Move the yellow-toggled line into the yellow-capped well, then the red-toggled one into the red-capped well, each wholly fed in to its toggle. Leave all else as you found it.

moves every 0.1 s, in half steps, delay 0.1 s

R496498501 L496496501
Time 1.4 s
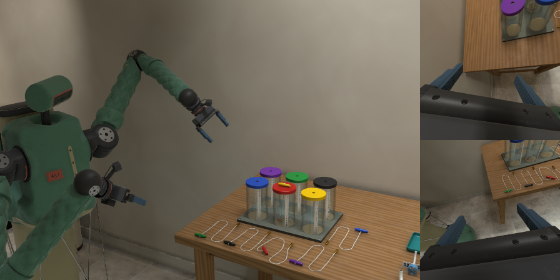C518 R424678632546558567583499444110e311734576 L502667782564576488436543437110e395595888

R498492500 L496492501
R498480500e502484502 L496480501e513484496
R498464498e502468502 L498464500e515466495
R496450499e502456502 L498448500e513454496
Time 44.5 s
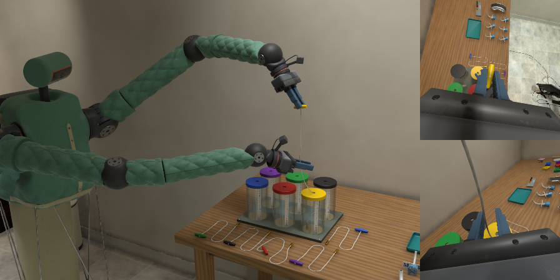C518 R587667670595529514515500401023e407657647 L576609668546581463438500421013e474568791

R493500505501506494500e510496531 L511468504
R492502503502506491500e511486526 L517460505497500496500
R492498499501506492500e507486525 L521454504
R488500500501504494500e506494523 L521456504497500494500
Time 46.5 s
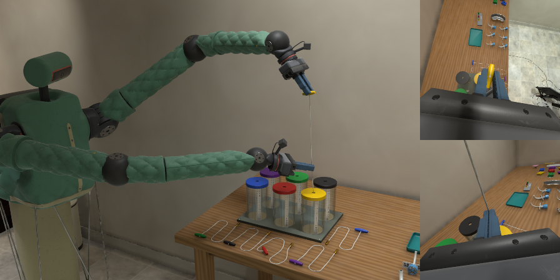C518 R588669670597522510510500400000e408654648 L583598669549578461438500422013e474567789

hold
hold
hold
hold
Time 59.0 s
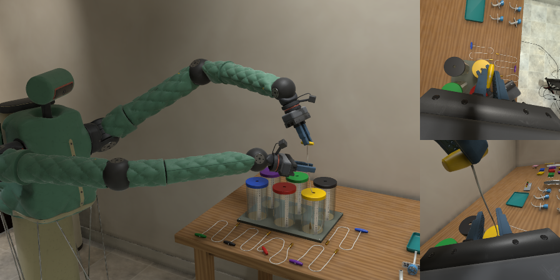C518 R589669670597522510510500400005e408658648 L583645669538587470438500421013e479593784

hold
hold
R484498503 L496498501
R484514503 L496514501502500502500
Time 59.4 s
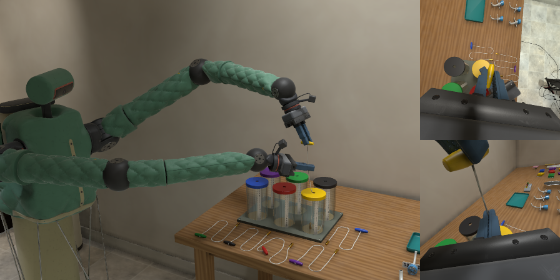C518 R589669670597521510510500401000e408659648 L583645669538587470438500421013e479593784

R484532503 L496532501503500504500
R484546503 L498546498503500504500
R484554503 L498552498503500504500e524542473
R483552505 L496550501503500504500
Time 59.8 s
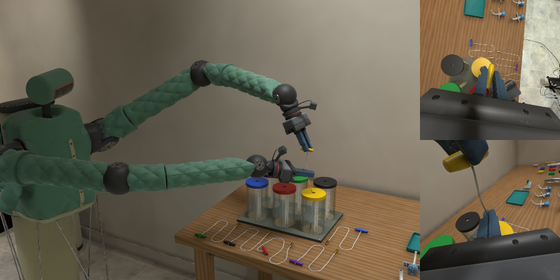C518 R589678670597521510510500401000e408664648 L583654669536589472438500421013e481596783

R483544505 L496542501503500504500
R483530505 L494528501503500504500
R482518503500500500530 L494518501
R482508503
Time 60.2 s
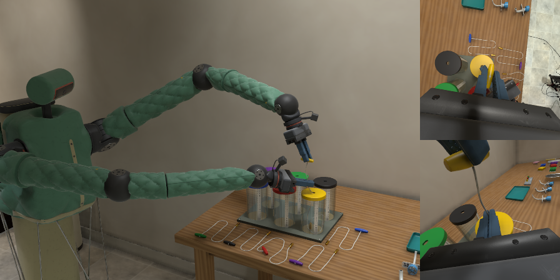C518 R589686670597521510510500401004e408669648 L583662669534590473438500421013e483598782

L496498501
hold
R481498506500500500516
R472496505500500502500
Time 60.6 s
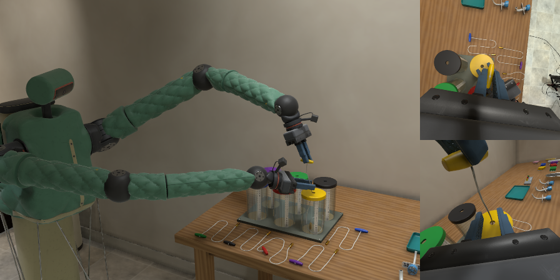C518 R588686670597521510510500401046e408670648 L583662669534590473438500421013e483599782

R462494501e491498475 L496496501
R444490496499496504503e480494447 L502502500
R428486493497492507507 L510510500502500500500
R416486485498490511500 L519518503
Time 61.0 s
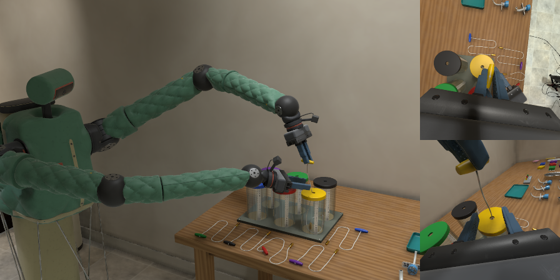C518 R580684669596524511512499401053e402670633 L584663669534590473438500422013e483599781

R411486482499486514505 L523526504
R416490483499486514500 L521530504
R424490483497486515500e463450444 L517534505500500500500e513532471
R441494486498488513500e475460466 L511538502e521548470
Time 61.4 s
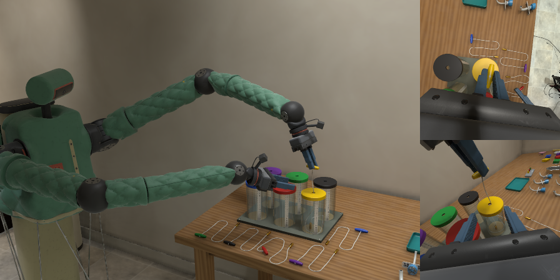C518 R563682664592533519520499402058e391662614 L589671670533591474438500421013e485603779

R460490491499492508500 L504538501
R477498498499496506500 L500542502
L498538500
L496530501
